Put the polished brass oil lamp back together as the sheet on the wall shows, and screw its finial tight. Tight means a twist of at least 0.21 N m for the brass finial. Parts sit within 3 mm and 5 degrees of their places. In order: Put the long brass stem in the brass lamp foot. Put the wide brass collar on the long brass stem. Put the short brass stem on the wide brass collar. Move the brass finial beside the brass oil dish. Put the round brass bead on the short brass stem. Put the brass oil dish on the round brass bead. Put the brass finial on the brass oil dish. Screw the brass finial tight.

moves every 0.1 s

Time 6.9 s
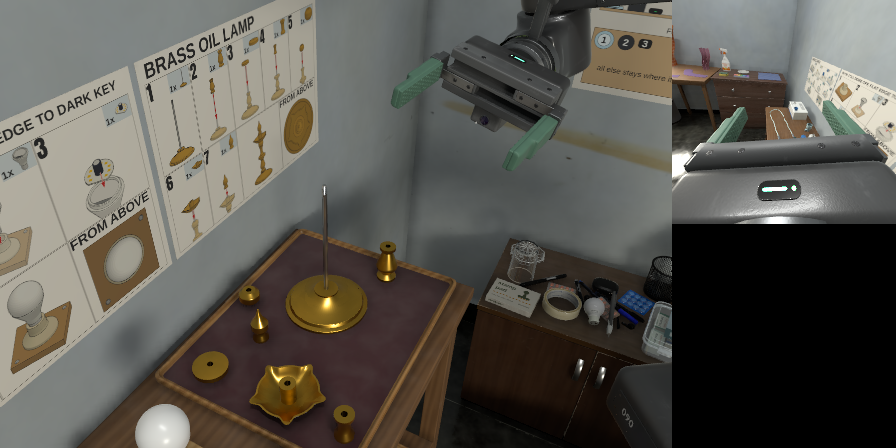C536 R528560365438507422423478560110e624506357

R500500499500500500460
R498505504501502499460
R493514512502506497460
R488523522503511494500
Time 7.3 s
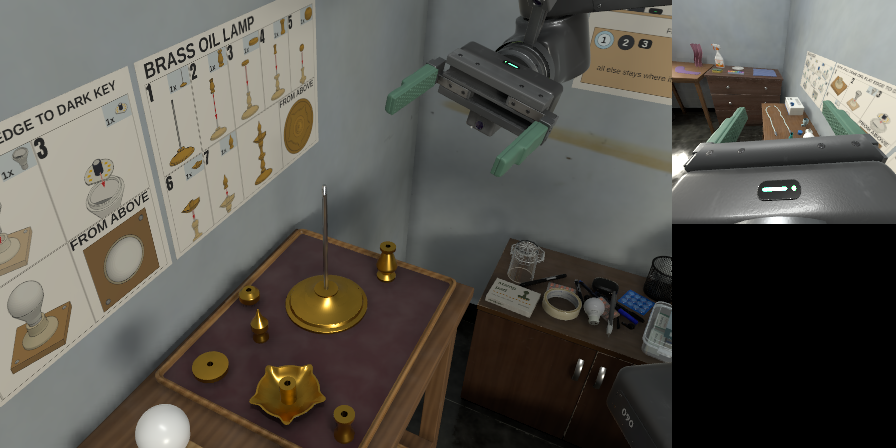C536 R526565369433510426426480564102e623506358

R485530529504515492500
R485534533505516492460
R485536534505517491476
R486536534504517490500
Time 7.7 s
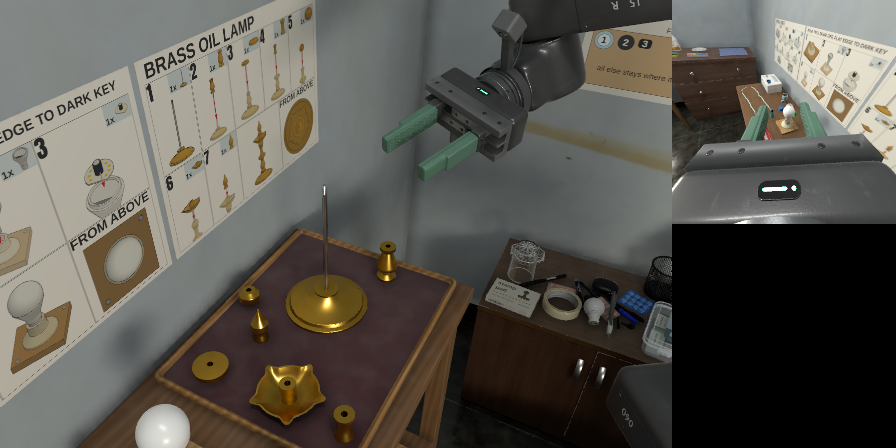C536 R519580384420524445441484579046e619507363

R488536534504517490500
R490536535504517490500
R493537535503517490500
R495536535502517490500
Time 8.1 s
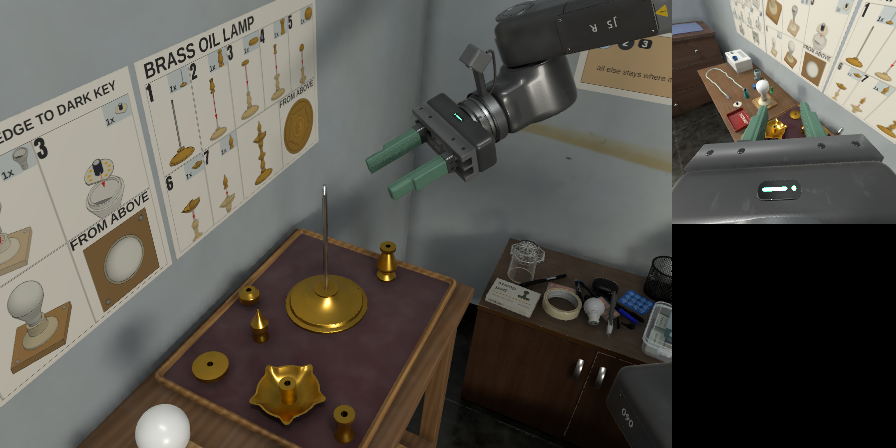C536 R515596400414538467460488591046e614508368

R498536535501517489500
R501536535501517489500
R504537535500516490500
R508537535500516489500
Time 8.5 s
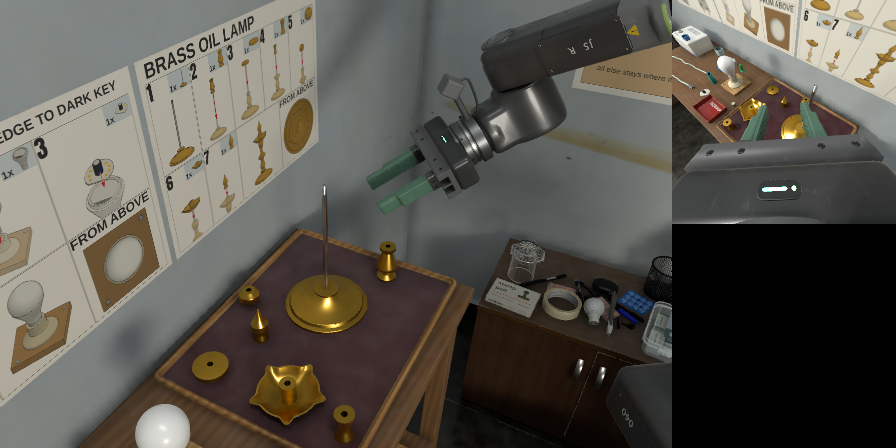C536 R516612415416552488482493598046e608510374

R512537535499517489500
R515536534498517490500
R518537535498516490500
R518537534498516489500
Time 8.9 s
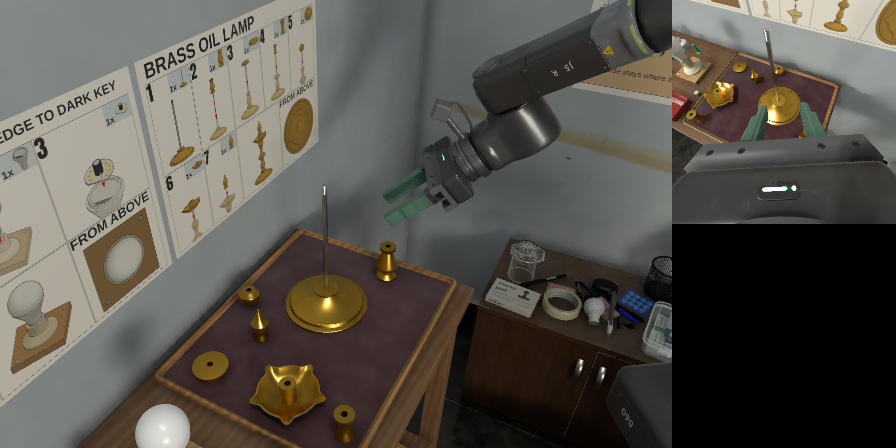C536 R523629431424565506505497600046e602514382

R517538532497516490500
R512535526497512492500
R506531519498508495500
R501523510499505497500
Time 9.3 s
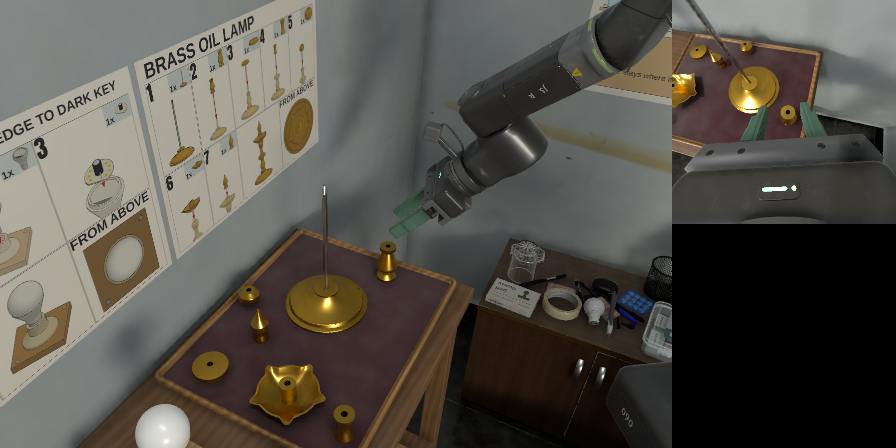C536 R527644442433573514521500598046e595520392

R498515503
R498508500
R498505500
hold
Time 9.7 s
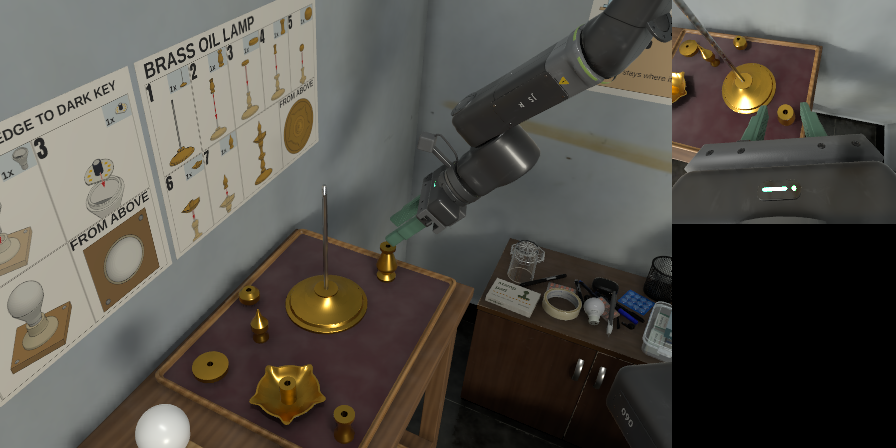C536 R526648442434573515522500597046e592522395

hold
hold
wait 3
R501499498
hold
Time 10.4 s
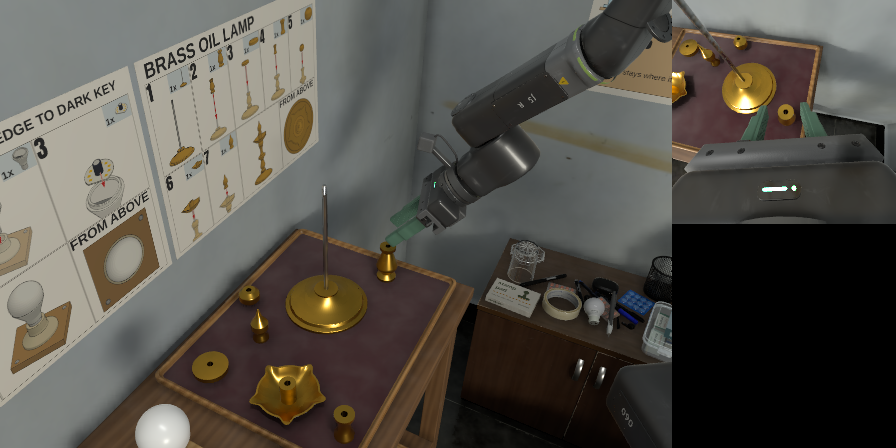C536 R526648442434573515522500598046e592522395

hold
R500500499
R499507500
R497515500
R495520501
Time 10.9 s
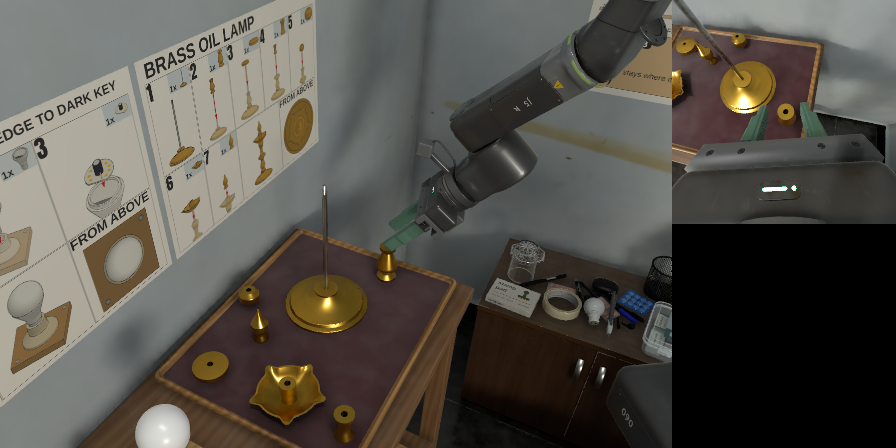C536 R525651442434573515522500598046e590524397

R495521500
R496518500
R498512500
R499505500
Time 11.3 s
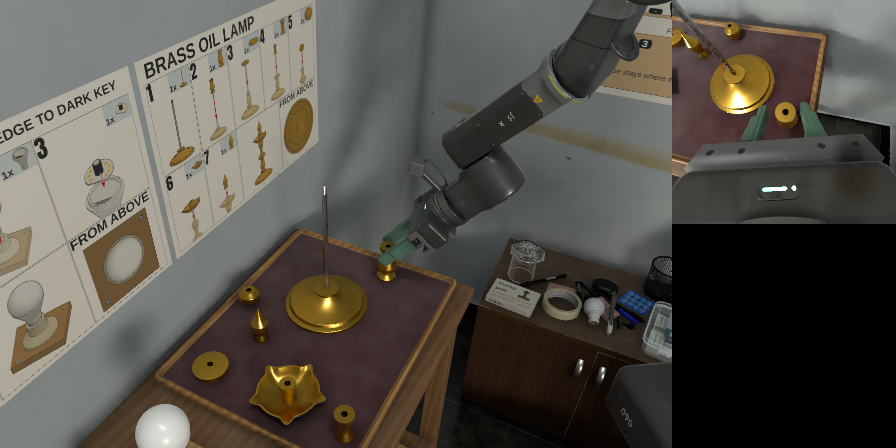C536 R523659443434573515522500598046e585530403

hold
hold
R501500499500501500460
R501500499500501500460
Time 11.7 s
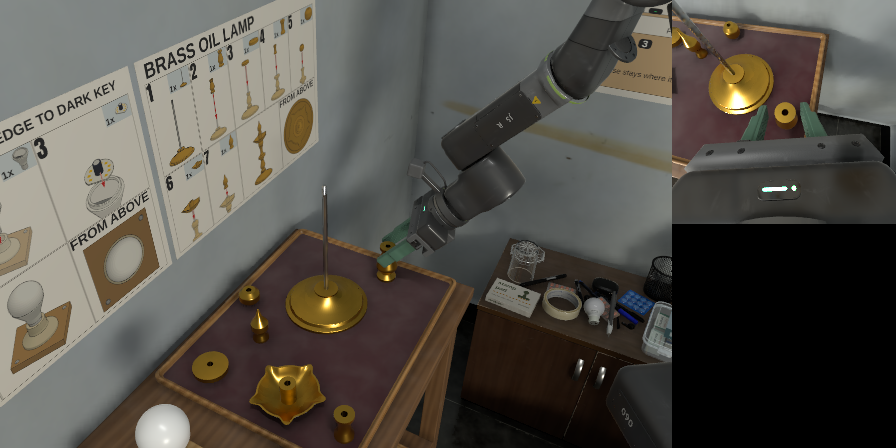C536 R523659443434573515523500597046e585530403

R501499499500500500460
hold
R500499499500500500460
hold
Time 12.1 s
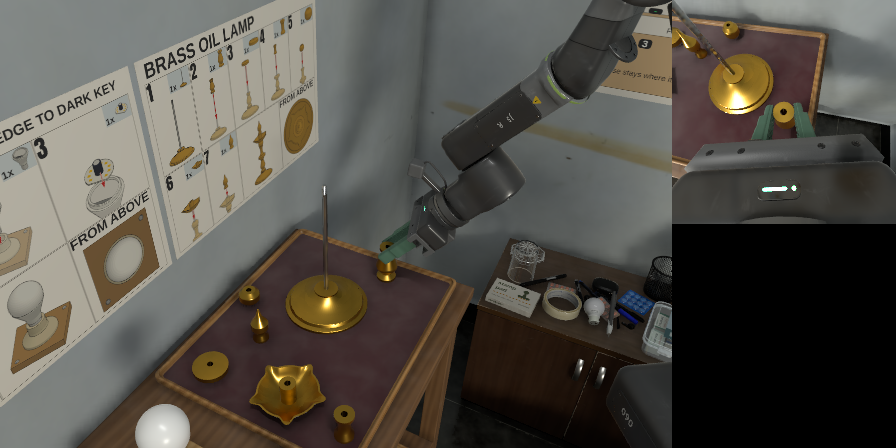C536 R523659443434573515523500597027e585530403

hold
hold
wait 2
R501488499500499500500
R500474499500498500500
